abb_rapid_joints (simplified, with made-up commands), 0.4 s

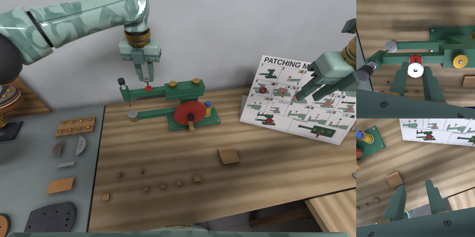R joints 99 73 -80 121 127 -114 85, 422 -342 324, 21 0 -98, 0 -100 0, 35. L joints 99 18 -90 69 129 -112 83, 565 109 274, 1 0 -100, -7 -100 0, 26. Torso joints 374. Base. Head 0 52. Camera 129 0 603, 61 0 -79, 0 -100 0
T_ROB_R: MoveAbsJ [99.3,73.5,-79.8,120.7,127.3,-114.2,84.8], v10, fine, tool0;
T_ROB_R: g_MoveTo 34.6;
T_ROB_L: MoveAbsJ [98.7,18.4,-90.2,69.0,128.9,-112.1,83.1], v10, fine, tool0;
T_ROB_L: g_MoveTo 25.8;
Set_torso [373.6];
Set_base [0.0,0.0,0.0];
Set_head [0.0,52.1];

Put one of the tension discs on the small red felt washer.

T_ROB_L: MoveAbsJ [97.7,18.4,-90.2,69.0,127.6,-111.0,82.6], v30, fine, tool0;
T_ROB_L: g_MoveTo 0.0;
Set_base [0.0,-0.1,0.0];
